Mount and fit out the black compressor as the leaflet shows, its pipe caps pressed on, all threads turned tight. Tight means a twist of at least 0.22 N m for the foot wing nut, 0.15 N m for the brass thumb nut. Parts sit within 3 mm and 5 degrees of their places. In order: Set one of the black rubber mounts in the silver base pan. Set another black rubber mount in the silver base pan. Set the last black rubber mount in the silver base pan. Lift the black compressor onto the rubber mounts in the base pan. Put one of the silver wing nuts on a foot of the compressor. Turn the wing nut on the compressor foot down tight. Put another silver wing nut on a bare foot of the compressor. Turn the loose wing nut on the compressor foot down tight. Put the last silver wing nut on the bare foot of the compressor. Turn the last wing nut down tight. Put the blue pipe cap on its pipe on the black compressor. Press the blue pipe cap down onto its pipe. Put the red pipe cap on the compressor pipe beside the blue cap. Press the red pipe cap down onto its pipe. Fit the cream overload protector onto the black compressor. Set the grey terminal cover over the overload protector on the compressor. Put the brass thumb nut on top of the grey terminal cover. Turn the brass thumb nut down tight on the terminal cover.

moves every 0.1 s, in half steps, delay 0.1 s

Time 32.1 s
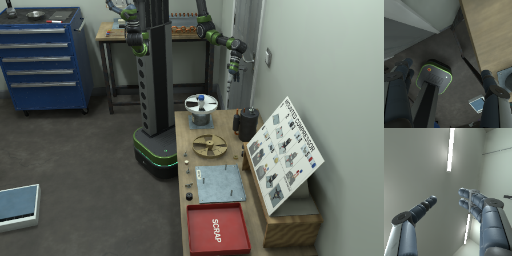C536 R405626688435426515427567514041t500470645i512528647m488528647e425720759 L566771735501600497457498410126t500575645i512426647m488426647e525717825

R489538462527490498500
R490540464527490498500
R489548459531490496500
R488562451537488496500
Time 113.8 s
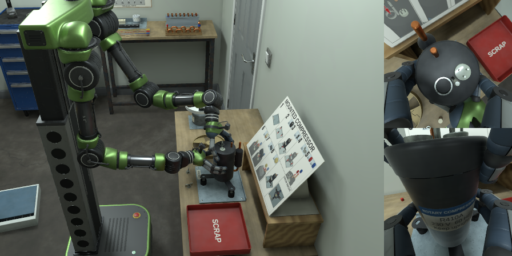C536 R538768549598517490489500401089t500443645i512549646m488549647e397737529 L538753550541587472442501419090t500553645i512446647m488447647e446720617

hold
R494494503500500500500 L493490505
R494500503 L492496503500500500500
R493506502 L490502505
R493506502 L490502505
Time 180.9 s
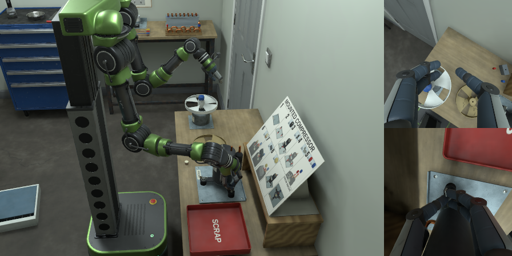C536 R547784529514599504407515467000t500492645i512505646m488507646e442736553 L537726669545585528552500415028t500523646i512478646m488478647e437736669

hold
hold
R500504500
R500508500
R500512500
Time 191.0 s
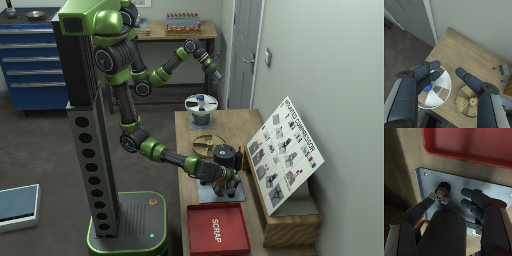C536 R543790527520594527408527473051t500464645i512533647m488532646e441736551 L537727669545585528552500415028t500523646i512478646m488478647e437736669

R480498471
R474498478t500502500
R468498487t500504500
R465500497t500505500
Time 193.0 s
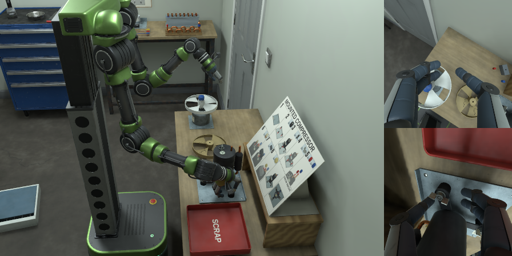C536 R543790526520594527408527473052t500463646i512533647m488532646e442736550 L537727669545585528552500415028t500523646i512478646m488478647e437736669

R479498473
R475498480t500502500
R473498488t500504500
R473498494t500505500
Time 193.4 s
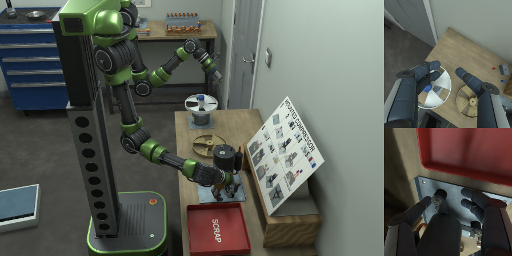C536 R540790522520594526408527473055t500460646i512533647m488532646e440736550 L536726669545585528552500415028t500523646i512478646m488478647e437736669

R473498500t500507499
R473498505t500509499
R478498507t500511499
R480498506t500513498
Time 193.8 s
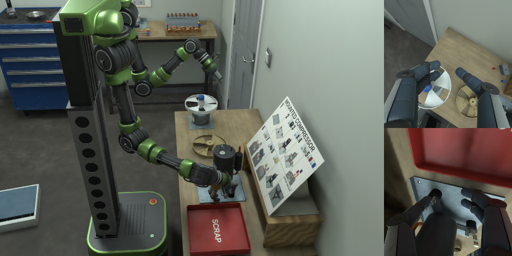C536 R537790522520594526407527473057t500458646i512533647m488532646e438736552 L537727669545585528552500415028t500523646i512478646m488478647e437736669

Rt500515498
Rt500517498
Rt500519497
Rt500521497
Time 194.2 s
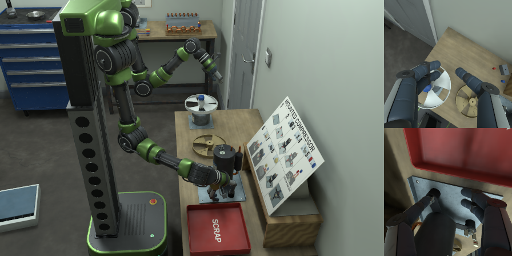C536 R537790522520594526407527474058t500457646i512533647m488532646e437736552 L537727669545585528552500415028t500523646i512478646m488478647e436736669

Rt500522496
Rt500523496
Rt500524495
Rt500525495
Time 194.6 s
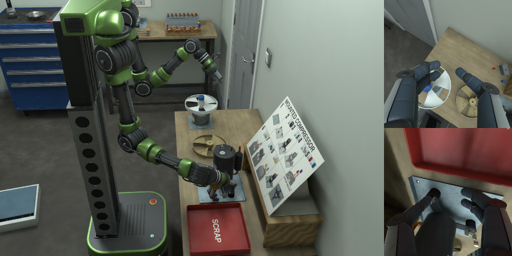C536 R537790522520594526407527474056t500459646i512533647m488532646e437736552 L537727669545585528552500415028t500523646i512478646m488478647e436736669

Rt500525495
Rt500525495
hold
Rt500522495
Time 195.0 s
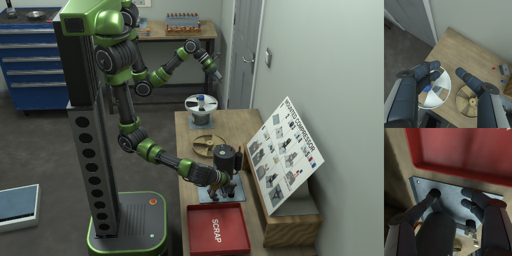C536 R537790522521594526407527474049t500466645i512533647m488532646e437736552 L537727669545585528552500415028t500523646i512478646m488478647e436736669

hold
R486502509t500519495
R499498507t500514496
R511492502t500512496
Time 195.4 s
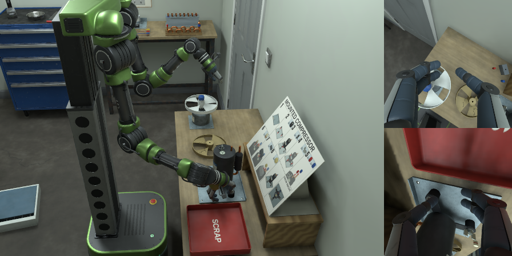C536 R537790521521594526407527475043t500472645i512533647m488532646e437736552 L537726669545585528552500415028t500523646i512478646m488478647e436736669

R516472501t500511497
R517446497t500492502
R513418501499498501500t500485504
R512392505496498502500t500492504i500498500m500499501
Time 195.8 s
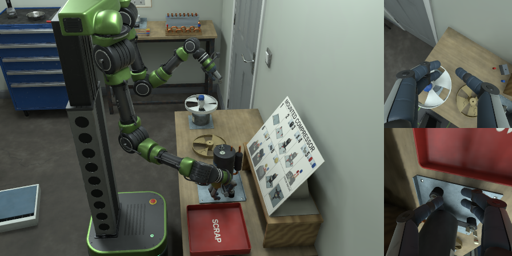C536 R539784521520594526407527473037t500478643i512533647m488532646e440736550 L536726669545585528552500415028t500523646i512478646m488478647e437736669

R515376514493494502500t500502502i500490500m500490501
R516368521490492502500t500504500i500489500m500490500
R522370532486490501500t500504500i500495500m500494500
R530372541482488502500m500498499
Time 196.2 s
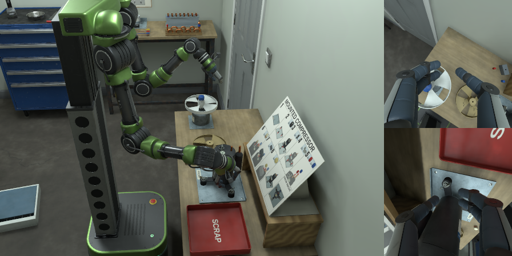C536 R542764523518596523408525469031t500476645i512524647m488525647e444735549 L536726669545585528552500415028t500523646i512478646m488478647e437736669

R536382558477486504500t500507499i500497499m500496499
R542390569475484504500t500501500i500498500m500498500
R544406587469482504500t500499500
R546422600465480503500
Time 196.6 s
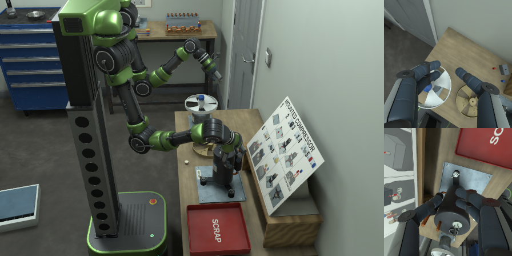C536 R548745532515598511411518459025t500479645i512523646m488522646e455733548 L536726669545585528552500415028t500523646i512478646m488478647e437736669

R546446616463480501500t500498500
R542470626462482500500
R536494632463482499500
R531514632463484499500
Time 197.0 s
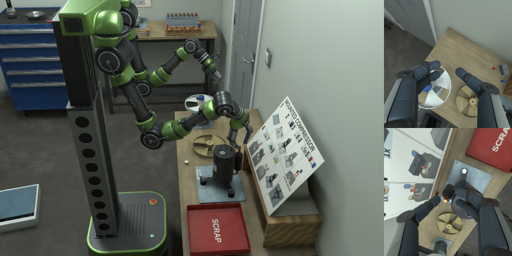C536 R556736551513599491416506447028t500477645i512522647m488522647e463730556 L537726669545585528552500415028t500523646i512478646m488478647e437736669

R526534628465486497500
R522550624467488497500
R519564618469488496500
R516574613470490497500
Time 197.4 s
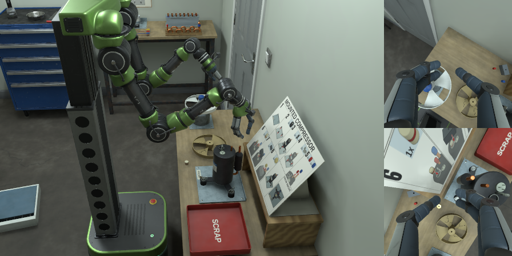C536 R562742572515595471420495440028t500477645i512522647m488522647e464730566 L536726669545585528552500415028t500523646i512478646m488478647e437736669

R514584606472490495500
R514590600474492495500
R513600589474492495500
R513608580474492495500
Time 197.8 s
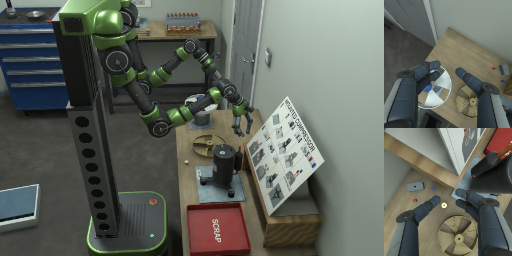C536 R565756590518588457423485437028t500477645i512522647m488522647e464729573 L536726669545585528552500415028t500523646i512478646m488478647e437736669

R518616563474492495500
R523620546476492494500
R532618516476494494500
R538610489479494494500
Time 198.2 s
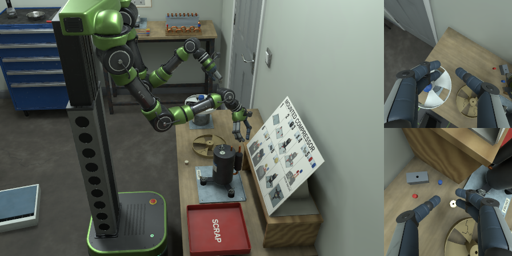C536 R569776600522580444426477437028t500477645i512522647m488522647e468726580 L536726670545585528552500415028t500523646i512478646m488478647e437736669

R537586469483494495500
R530558462487494496500
R519530468
R509512481
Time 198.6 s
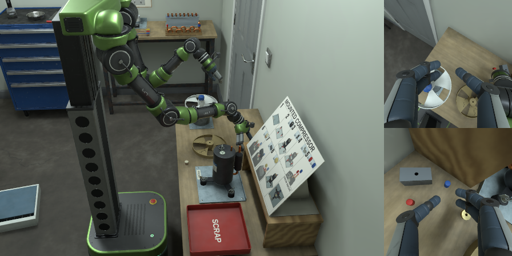C536 R575790596526573437427472438028t500477645i512522647m488522647e473722581 L537727670545585528552500415028t500523646i512478646m488478647e437736669

hold
hold
hold
R502500489500496500500
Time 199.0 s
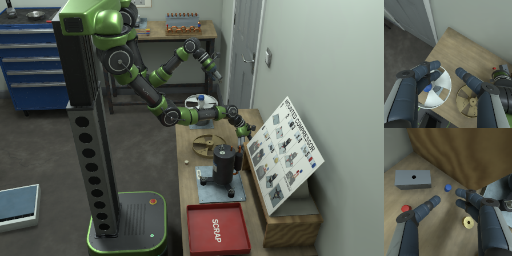C536 R576791594527572436427472437028t500477645i512522647m488522647e473722581 L536726670545585528552500415028t500523646i512478646m488478647e436736669

R509504478500490500500
R516512465500486500500
R520518461500486500500
R517524464
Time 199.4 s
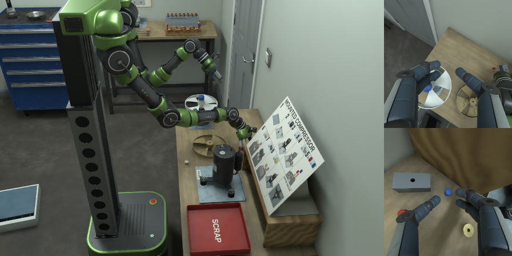C536 R578793590530572438431472433028t500477645i512522647m488522647e473723579 L536726670545585528552500415028t500523646i512478646m488478647e437736669

R513524468
R508516483
hold
R498504496
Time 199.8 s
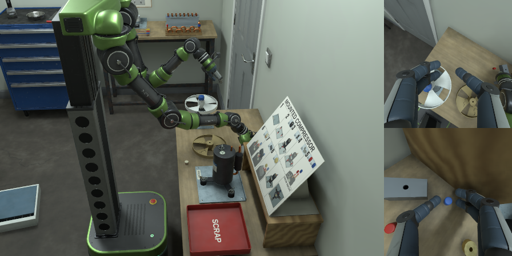C536 R580796586532572439433472432026t500478645i512522647m488522647e475722577 L536726670545585528552500415028t500523646i512478646m488478647e437736669

Rt500502501i500495500m500496500
Rt500503501m500495500
Rt500504501i500495500m500495500
Rt500504500i500495500m500495500
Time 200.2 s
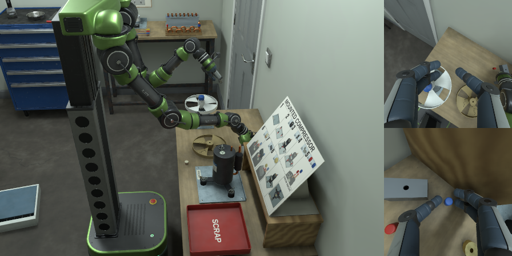C536 R581796586532572439433472432019t500481645i512518647m488518647e475722577 L536727670545585528552500415028t500523646i512478646m488478647e437736669

Rt500505500i500495500m500495500
Rt500502499i500498499m500498499
Rt500506498i500495498m500495498
Rt500510496i500492497m500491497
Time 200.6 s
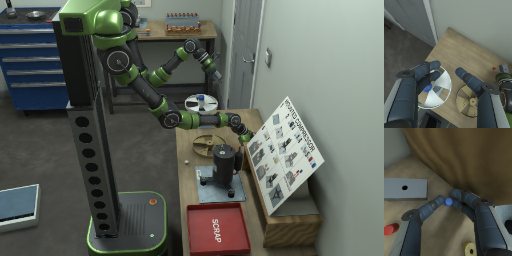C536 R580796586531572439433472432010t500486645i512513646m488514646e475722577 L536726669545585528552500415028t500523646i512478646m488478647e437736669

Rt500508497i500494498m500493498
Rt500502500i500499500m500495499
Rm500494498
hold
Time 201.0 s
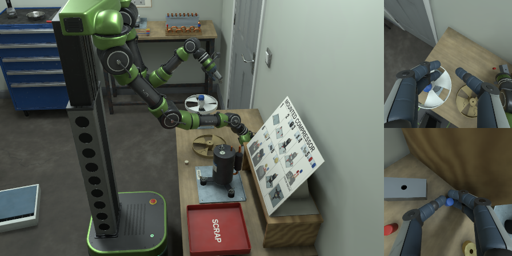C536 R580796586531572439433471432007t500487645i512509645m488514647e475722577 L536726669545585528552500415028t500523646i512478646m488478647e437736669

Rt500503499
hold
hold
R489484509
R478466518500498500500
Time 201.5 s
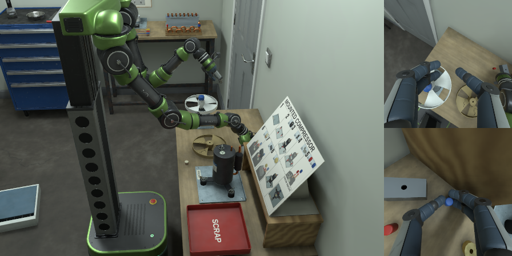C536 R580796586531572439433471432007t500487645i512509645m488514646e474723577 L536726669545585528552500415028t500523646i512478646m488478647e437736669

R457440526500496500500
R439420522500494500500
R423408510500492500500t500504499i500499500m500494498
R413402493500490500500t500505498m500493498
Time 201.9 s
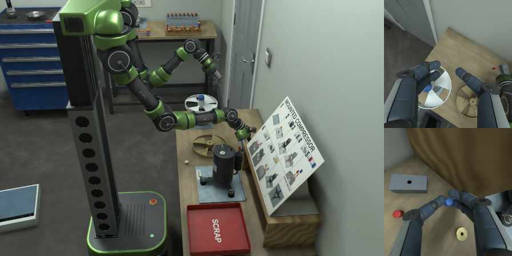C536 R575789590533573439434472431007t500487645i512509645m488514646e467727576 L537727670545585528552500415028t500523646i512478646m488478647e437736669

R411400478500488500500t500506497i500498499m500492497
R412400465500486500500t500507497i500497499m500491497
R420400454499484499500m500490497
R427400443497484500500t500508497i500497499m500489496
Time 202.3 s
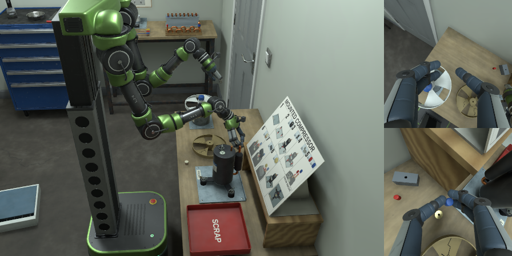C536 R559770587538573443440472425004t500489644i512507644m488514647e448735568 L536726669545585528552500415028t500523646i512478646m488478647e437736669

R437398433497482500500t500507497
R449398426499482501500t500506498
R467400415499480501500t500505498i500501500m500491496
R487402409499480501500t500504499i500501501m500491497
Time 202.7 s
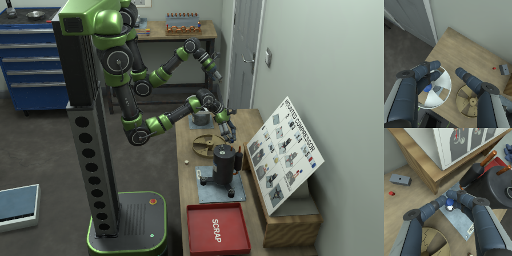C536 R549753576544573447448472419003t500489644i512505644m488514647e438736562 L536726669545585528552500415028t500523646i512478646m488478647e437736669

R512408405499478501500i500502501m500492497
R533418405500478500500t500504499m500491497
R557436411499480499500t500501500i500503501m500494498
R568458421499482499500t500499501i500504502m500496499
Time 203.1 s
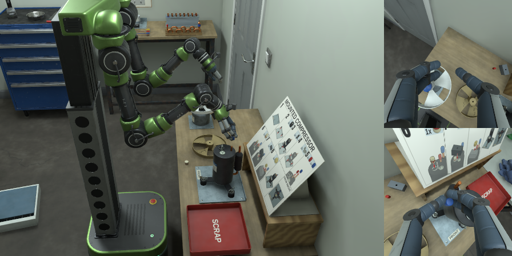C536 R551738561550573453460472413005t500488645i512507644m488514647e443736560 L536726669545585528552500415028t500523646i512478646m488478647e437736669

R561484442499486499500
R544506464500490500500t500501499m500495498
R523512484500494500500t500503499i500500499m500495499
hold
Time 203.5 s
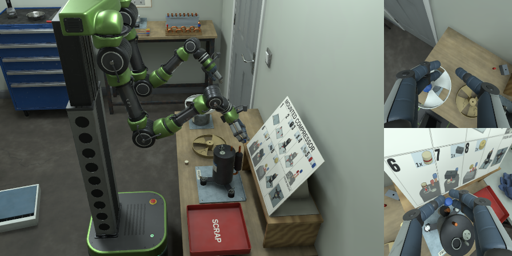C536 R561736551554573457467472410008t500486645i512510646m488513647e451734559 L537727669545585528552500415028t500523646i512478646m488478647e437736669

Ri500499500m500496499
hold
R497500500i500501501
Rt500502500
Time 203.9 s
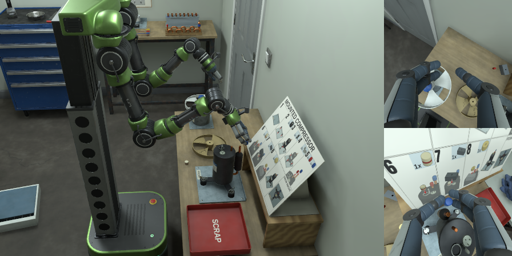C536 R562736551554573458467472410007t500487646i512510646m488513647e451734558 L536726669545585528552500415028t500523646i512478646m488478647e437736669

Rt500501500m500497499
R494498500i500501500
R480500504
R465502506500498500500
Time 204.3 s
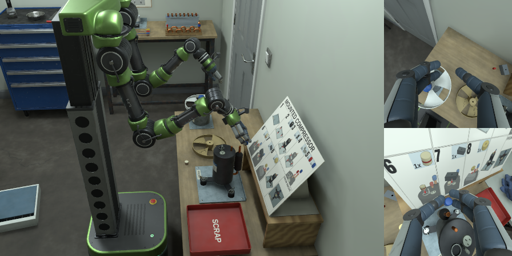C536 R561737551554573457467472410008t500486646i512511646m488513647e450734558 L537726669545585528552500415028t500523646i512478646m488478647e437736669

R461512504
R466518504i500501500m500498499
R479516502
hold
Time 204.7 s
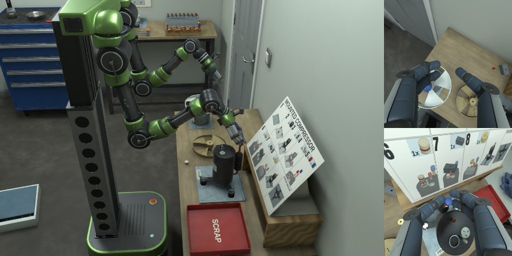C536 R555739552555573458468472410009t500486646i512511646m488514647e444736559 L536726669545585528552500415028t500523646i512478646m488478647e437736669

hold
hold
hold
hold
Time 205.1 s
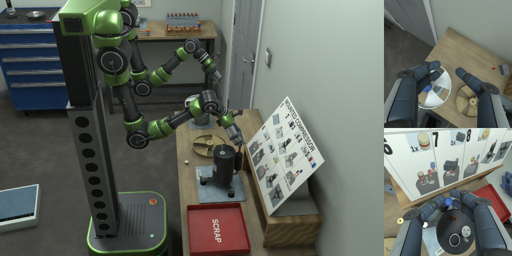C536 R555740552554573458468472410009t500486646i512512646m488514647e444736559 L537726669545585528552500415028t500523646i512478646m488478647e437736669

R497504500499500499500
R496508499
R497514500
R499514499
R499514499
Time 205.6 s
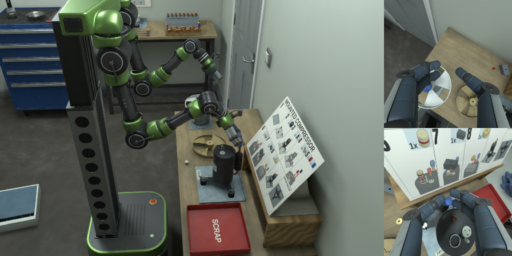C536 R555741552555572457468471410009t500486646i512512646m488514647e442736559 L536726669545585528552500415028t500523646i512478646m488478647e437736669

R499512499
R497508500
hold
hold
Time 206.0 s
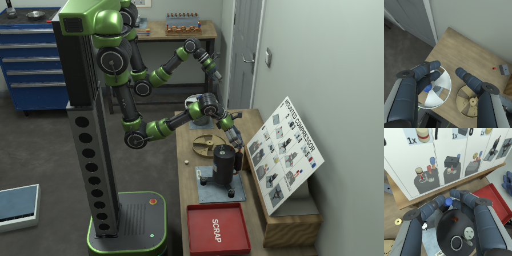C536 R555743552555572457468471410009t500486646i512512646m488514647e441736559 L536726669545585528552500415028t500523646i512478646m488478647e437736669

hold
Rt500501500m500499500
Rt500499500m500499500
Rt500498500i500502500m500501500
Rt500497500i500503500m500503500
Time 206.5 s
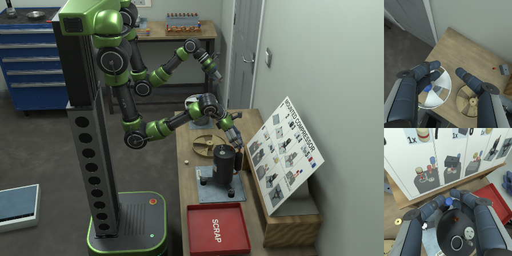C536 R555743552555572457468471410010t500486646i512512646m488514647e441736559 L536727669545585528552500415028t500523646i512478646m488478647e437736669

Rt500496500i500505500m500504500
Rt500493500i500507500m500507500
Rm500505500
Ri500504501
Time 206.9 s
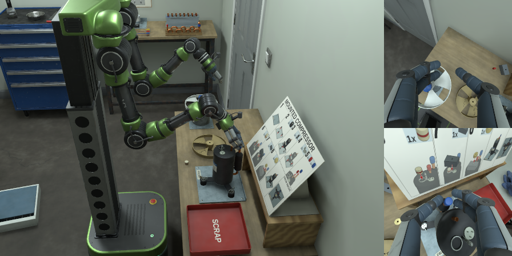C536 R555743552555572458468471410021t500480646i512518646m488519647e441736559 L536726669545585528552500415028t500523646i512478646m488478647e437736669

hold
hold
Ri500501500
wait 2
R500490497508494500500
R501480496518486501500
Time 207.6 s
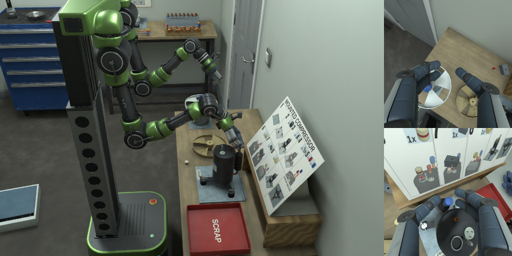C536 R555743552555572458468471410026t500477646i512521647m488521647e441736559 L536726669545585528552500415028t500523646i512478646m488478647e437736669

R500470489528478499500
R499468483534474499500
R493474472537470496500
R489484465537470496500
